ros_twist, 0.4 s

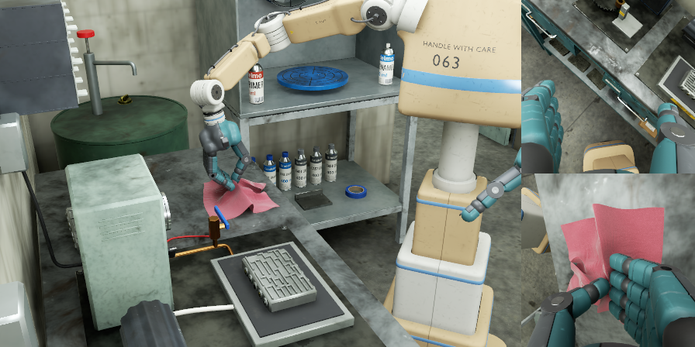R 273 -606 68, -5 22 -98, 61 -76 -20, 0, tips 0 -11 176, 43 13 182, 14 13 182, -14 13 182, -43 13 182. L 595 175 248, 53 -21 -82, -6 -98 21, 156, tips 0 97 180, 43 -93 183, 14 -93 183, -14 -93 183, -43 -93 183. Camera 1656 127 837, -82 -38 -44, -41 91 -2

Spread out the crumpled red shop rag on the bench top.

right_twist: {linear: {x: 0.001, y: -0.001, z: 0.127}, angular: {x: 0.44, y: 0.11, z: 0.00}}
right_gripper: {position: 0.000}
right_thumb: {thumb_x: 0.000, thumb_y: 0.000, thumb_z: 0.000}
right_index: {index_x: 0.000, index_y: 0.000, index_z: 0.000}
right_middle: {middle_x: 0.000, middle_y: 0.000, middle_z: 0.000}
right_ring: {ring_x: 0.000, ring_y: 0.000, ring_z: 0.000}
right_little: {little_x: 0.000, little_y: 0.000, little_z: 0.000}
left_twist: {linear: {x: -0.001, y: 0.001, z: 0.000}, angular: {x: 0.00, y: 0.00, z: 0.00}}
left_gripper: {position: 0.156}
left_thumb: {thumb_x: 0.000, thumb_y: 0.000, thumb_z: 0.000}
left_index: {index_x: 0.000, index_y: 0.000, index_z: 0.000}
left_middle: {middle_x: 0.000, middle_y: 0.000, middle_z: 0.000}
left_ring: {ring_x: 0.000, ring_y: 0.000, ring_z: 0.000}
left_little: {little_x: 0.000, little_y: 0.000, little_z: 0.000}
